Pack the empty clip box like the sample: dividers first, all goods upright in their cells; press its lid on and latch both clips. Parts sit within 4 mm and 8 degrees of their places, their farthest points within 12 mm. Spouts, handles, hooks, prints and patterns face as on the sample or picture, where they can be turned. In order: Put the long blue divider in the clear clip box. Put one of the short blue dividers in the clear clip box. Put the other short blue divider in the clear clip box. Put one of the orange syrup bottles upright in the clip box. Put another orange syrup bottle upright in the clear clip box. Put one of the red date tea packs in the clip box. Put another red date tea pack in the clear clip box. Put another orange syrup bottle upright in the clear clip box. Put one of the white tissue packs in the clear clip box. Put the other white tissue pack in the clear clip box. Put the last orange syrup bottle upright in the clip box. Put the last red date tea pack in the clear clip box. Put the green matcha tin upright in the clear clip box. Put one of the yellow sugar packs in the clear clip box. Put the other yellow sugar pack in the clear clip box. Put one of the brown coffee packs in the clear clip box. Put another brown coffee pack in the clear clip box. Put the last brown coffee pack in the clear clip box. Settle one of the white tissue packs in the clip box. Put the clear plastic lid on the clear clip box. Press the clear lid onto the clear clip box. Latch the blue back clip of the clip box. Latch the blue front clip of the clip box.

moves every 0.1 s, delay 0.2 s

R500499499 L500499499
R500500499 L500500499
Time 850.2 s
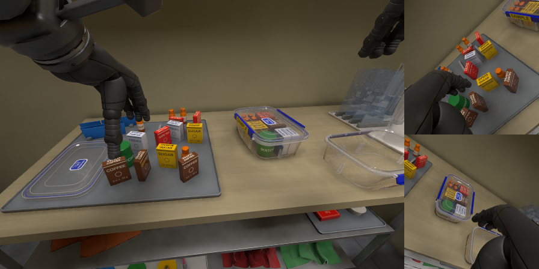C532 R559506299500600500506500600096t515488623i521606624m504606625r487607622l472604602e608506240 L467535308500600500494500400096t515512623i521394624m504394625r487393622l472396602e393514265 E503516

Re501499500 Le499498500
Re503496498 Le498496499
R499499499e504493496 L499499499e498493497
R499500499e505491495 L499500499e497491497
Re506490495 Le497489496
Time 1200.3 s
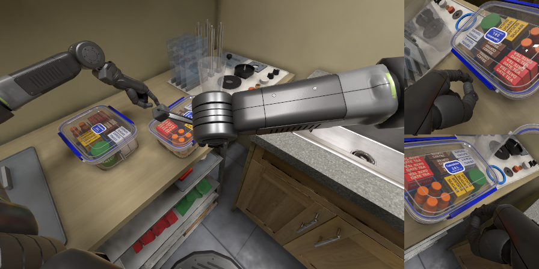C548 R499596317490599489525513596000t533578595i528610622m505540564r490537559l478538554e572525282 L441596365493599487418487444000t533422595i529390621m506460564r490462559l478462555e382549295 E519543

R497522507494500493500e483530512 L508522498506500507500e501500501
R494513508497500495500e486525509 L510512494504500505500
R491505508e485519507 L511505490
R490500507e487514505 L511499490
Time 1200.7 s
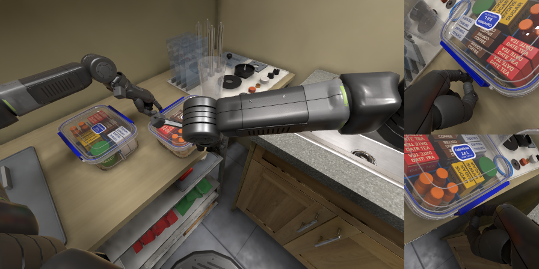C548 R499605319500598481527518595000t533578595i528610622m505540564r490537559l478538554e567535285 L443605365483598495420483443000t533422595i529390621m506460564r490462559l478462555e382549296 E519543

R489498507e488512504 L512499489
R489499507e491512503 L512499490
R489499508e491512503 L513500490
L512500491
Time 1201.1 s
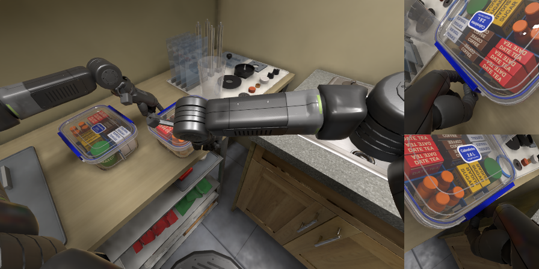C548 R496605322501598481529518594000t533578595i522605623m505540564r490537559l478538554e564539287 L445605364482598496421483441000t532422595i524392622m506460564r490462559l478462555e382549296 E519543

R492499505498496500500
R495498502t500500499 L509500494
R498498500e499508501 L505499497
R503499496e504515501 L501499501
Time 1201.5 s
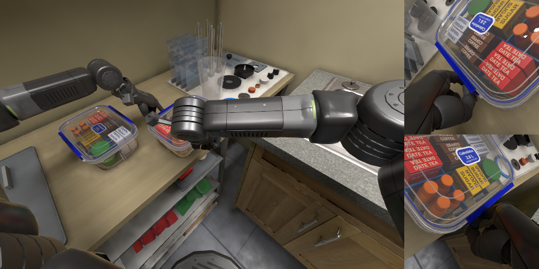C548 R495606323500598483531517593000t532578595i519604624m505540564r490537559l478538554e564541288 L446605363483598494422484439000t530422595i522392622m506460564r490462559l478462555e382549296 E519543

R506499493e508518500 L497499504
R508498492e510515499 L495499505
R508498492e507511499 L494499505
R506498494e506507499 L495498502
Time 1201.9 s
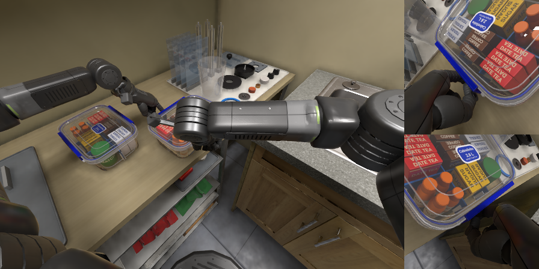C548 R497606321500598481529518594000t532578594i527609622m505540564r490537559l478538554e567547287 L445605364483598495420483442000t532422595i528391622m506460564r490462559l478462555e382549296 E519543

R503499496e501503500 L498498500
hold
hold
hold
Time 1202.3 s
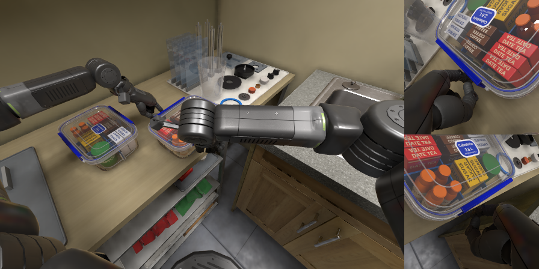C548 R499606319501598480527519594000t532578594i528610622m505540564r490537559l478538554e569549287 L443606365482598496420483443000t533422595i529390621m506460564r490462559l478462555e382549296 E519543

R502497497501500502500 L499496500499500499500
R503494496503500503500 L497493501498500497500
R506488494504500505500 L493487502497499495500
R508481492505499505500 L491480503496499494500
R510469489505499506500 L488467505495499494500
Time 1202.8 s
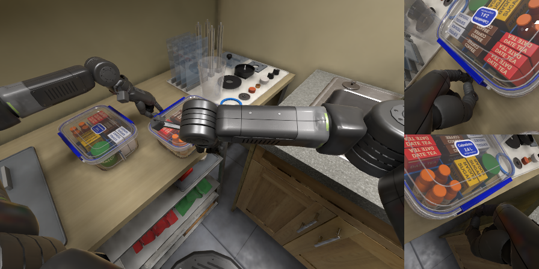C548 R499605319499598482527517595000t532578594i528610622m505540564r490537559l478538554e572549286 L442604366484599494419483444000t533422595i529390621m506460564r490462559l478462555e382549296 E519543

R511458487505500506500 L488457507495500494500
R513450486505500507500e522477490 L486449508495500494500
R513449486505500506500 L487448508495500494500
R512454487505500506500 L488453507495500495500
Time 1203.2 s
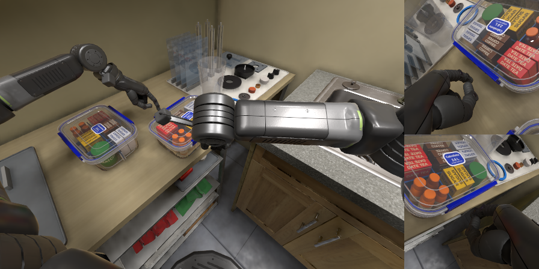C548 R502592315491599489525513596000t532578594i528610622m505540564r490537559l478538554e580543283 L438592368492599488418487444000t533422595i529390621m506460564r490462559l478462555e382547296 E519543

R510460489504500505500 L490459506496501495500e508488509
R508471492 L492471504497500497500e507490507
R505480495502500502500 L495480502498500498500e505493505
R503490496 L498490500e503497504
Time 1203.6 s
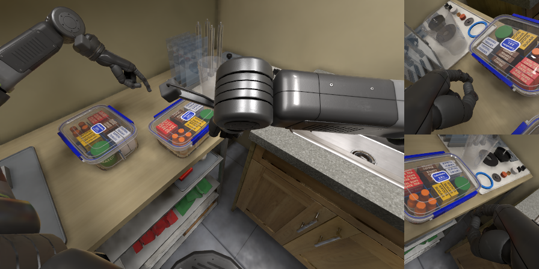C548 R506576312484599495524509597000t532578594i528610622m505540564r490537559l478538554e586536279 L434575371499598482417489445000t533422595i529390621m506460564r490462559l478462555e385543299 E519543

Le501499502
hold
hold
hold
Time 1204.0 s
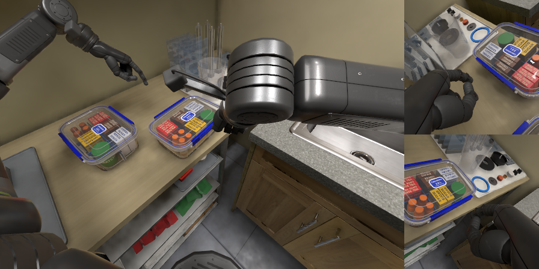C548 R507573311483598497524508597000t532578594i528610622m505540564r490537559l478538554e587536279 L433572372500598481417489445000t533422595i529390621m506460564r490462559l478462555e386543300 E519543

hold
hold
hold
hold
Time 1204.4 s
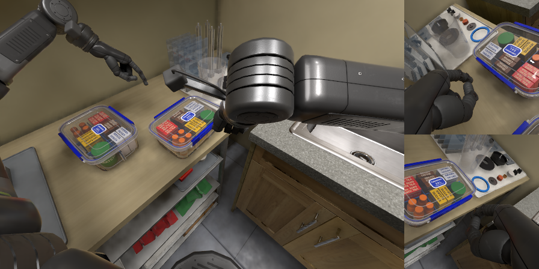C548 R507573311483598497524508597000t532578594i528610622m505540564r490537559l478538554e587535279 L433572372500598481417489445000t533422595i529390621m506460564r490462559l478462555e386543300 E519543

hold
hold
hold
hold
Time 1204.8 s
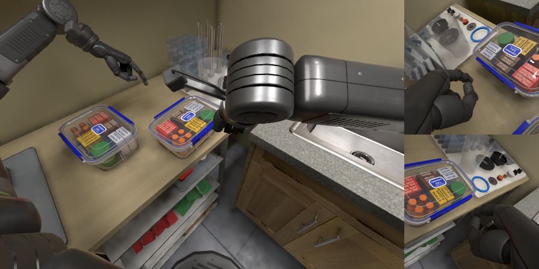C548 R507573311483598497524508597000t532578594i528610622m505540564r490537559l478538554e587535279 L433572372500598481417489445000t533422595i529390621m506460564r490462559l478462555e386543300 E519543

done
